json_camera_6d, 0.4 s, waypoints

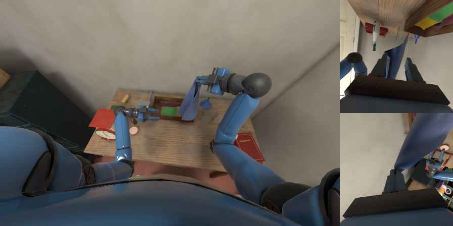R 136 -151 516, -55 -31 78, -25 95 20, 5. L -85 13 751, 93 9 35, -13 -82 55, 50. Base. Camera 885, 0 -56 -83
{"right": {"position": [0.136, -0.151, 0.516], "rotation": [0.798, 0.080, 0.598, -0.245, 0.948, 0.201], "gripper": 0.005}, "left": {"position": [-0.085, 0.013, 0.751], "rotation": [-0.335, 0.560, 0.758, -0.130, -0.824, 0.552], "gripper": 0.050}, "base": [0.000, 0.000, 0.000]}

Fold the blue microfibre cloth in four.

{"right": {"position": [0.140, -0.151, 0.516], "rotation": [0.795, 0.080, 0.601, -0.247, 0.948, 0.200], "gripper": 0.005}, "left": {"position": [-0.082, 0.013, 0.750], "rotation": [-0.338, 0.559, 0.757, -0.130, -0.824, 0.551], "gripper": 0.050}, "base": [0.000, -0.001, 0.000]}
